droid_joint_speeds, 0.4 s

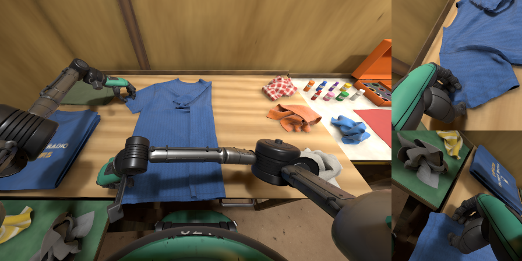R joints 57 1 -84 105 46 -66 8, 247 233 835, 1 2 -100, 2 100 2, 25, tips 14 28 123, 21 67 125, 4 68 125, -12 66 121, -28 68 109. L joints 72 33 -43 31 87 -66 -65, 673 347 835, 3 -2 -100, -69 72 -4, 26, tips 15 -28 123, 21 -68 125, 4 -70 125, -12 -68 121, -27 -70 109. Torso joints 237. Base. Head 0 46. Camera 134 -1 1280, 60 0 -80, 0 -100 0

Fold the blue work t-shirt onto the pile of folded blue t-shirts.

[-0.01, 0.04, 0.00, 0.05, 0.00, 0.00, 0.01, 1.00, 0.003, 0.043, -0.019, -0.001, -0.028, -0.008, 0.000, -0.019, -0.004, 0.000, -0.011, 0.000, 0.000, -0.011, 0.000, 0.01, -0.02, -0.01, -0.01, -0.01, 0.01, 0.01, 1.00, 0.004, -0.039, -0.017, 0.000, 0.029, -0.006, 0.000, 0.017, -0.004, 0.000, 0.008, 0.000, 0.000, 0.009, 0.000, 0.000, 0.000, 0.000, 0.000, 0.00, 0.00]
